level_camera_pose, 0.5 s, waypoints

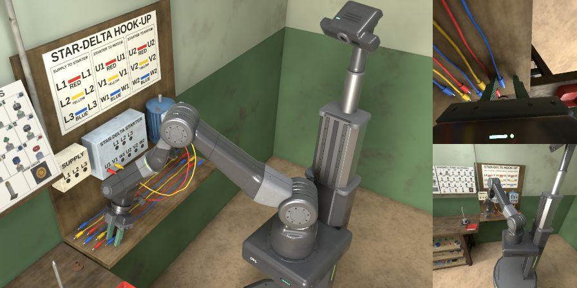R -367 1148 1049, -26 92 -29, 75 0 -67, 36. Base. Camera 1903, 0 57 82, 100 0 0
R408787512474592471575500433036 B500500500

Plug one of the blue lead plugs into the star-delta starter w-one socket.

R408787512474592471574500433000
